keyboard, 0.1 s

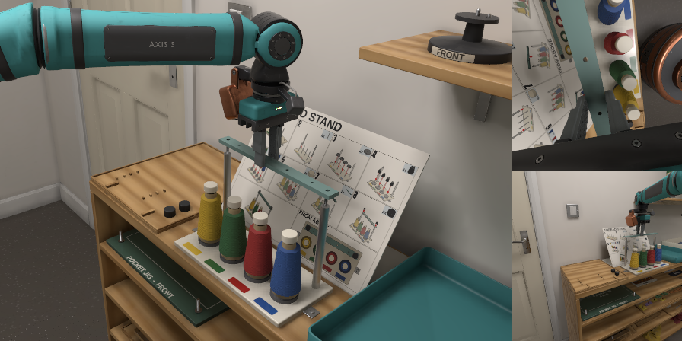R 38 421 879, 0 100 0, -74 0 -67, 25. Camera 648, 2 46 89, 100 -4 0

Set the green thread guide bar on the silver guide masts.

> f2 x9
